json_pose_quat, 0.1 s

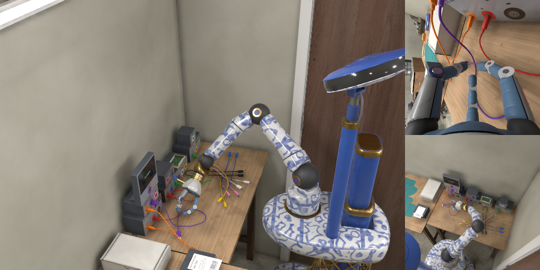R 587 116 899, 32 76 -57, -23 -52 -82, 23, tips 0 -19 146, 17 10 147, -17 10 147. Base. Camera 140 1453 2189, 20 -82 -54, -98 -21 -4
{"arm": {"position": [0.587, 0.116, 0.899], "rotation": [0.456, -0.868, 0.178, -0.090], "gripper": 0.023, "thumb": [0.000, -0.019, 0.146], "index": [0.017, 0.010, 0.147], "middle": [-0.017, 0.010, 0.147]}, "base": [0.000, 0.000, 0.000]}

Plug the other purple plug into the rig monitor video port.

{"arm": {"position": [0.591, 0.121, 0.893], "rotation": [0.457, -0.870, 0.167, -0.084], "thumb": [0.000, -0.019, 0.147], "middle": [-0.016, 0.010, 0.147]}}
